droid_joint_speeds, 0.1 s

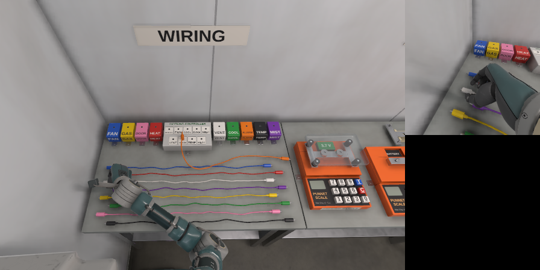R joints 23 9 -52 107 8 -66 72, 472 175 39, 0 59 -81, 100 -1 0, 13, tips 15 27 124, 15 67 125, 6 43 74, -10 40 66, -21 39 60. Torso joints 688. Base. Camera 114 -176 910, 54 -2 -84, -2 -100 1

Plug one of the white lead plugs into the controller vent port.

[-0.06, -0.06, -0.04, -0.22, -0.10, 0.21, 0.01, 0.86, 0.000, 0.000, 0.000, 0.000, 0.000, 0.000, 0.000, 0.000, 0.000, 0.000, 0.000, 0.000, 0.000, 0.000, 0.000, 0.000, 0.000, 0.000, 0.00]
